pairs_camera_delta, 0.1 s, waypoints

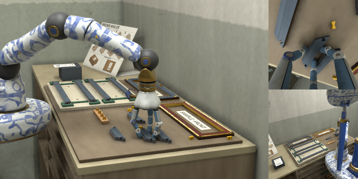R 45 146 1539, 0 97 25, 96 -7 27, 42, tips 0 -27 151, 25 16 150, -25 16 150. Base. Camera 554, 0 -97 -25

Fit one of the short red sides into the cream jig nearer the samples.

position x=+0 y=+0 z=+0 grip=-15 thumb thumb_x=+0 thumb_y=+10 thumb_z=-1 index index_x=-2 index_y=-6 index_z=+2 middle middle_x=+1 middle_y=-6 middle_z=+2 | base forward=+0 left=+0 turn_left=+0.0
